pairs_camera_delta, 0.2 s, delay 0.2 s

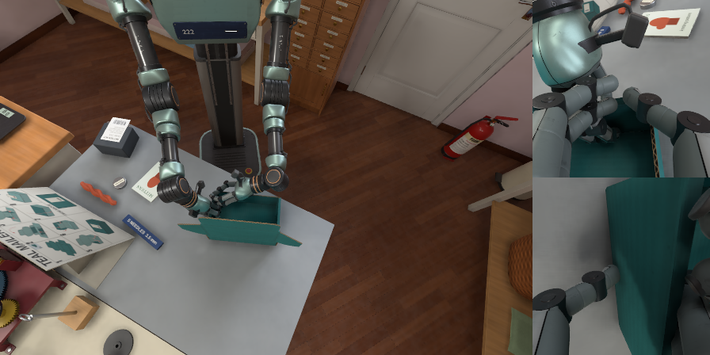R -202 140 911, 31 45 84, 95 -6 -32, 4, tips 0 -9 142, 12 12 146, -12 12 146. L -182 63 862, -93 24 29, 5 -67 74, 4, tips 0 10 143, 12 -11 145, -12 -11 144. Base. Camera 914, 7 -44 -90

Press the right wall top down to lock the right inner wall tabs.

R: position x=+1 y=+1 z=+2 rotation rx=-0.1 ry=+0.0 rz=-0.2 grip=-4 thumb thumb_x=+0 thumb_y=+8 thumb_z=-3 index index_x=+0 index_y=-10 index_z=-4 middle middle_x=+0 middle_y=-11 middle_z=-5 | L: position x=+1 y=+2 z=+7 rotation rx=+1.7 ry=+1.1 rz=-0.5 grip=+11 thumb thumb_x=+0 thumb_y=+6 thumb_z=+3 index index_x=+0 index_y=-4 index_z=+2 middle middle_x=+0 middle_y=-6 middle_z=+4 | base forward=+0 left=+0 turn_left=+0.0
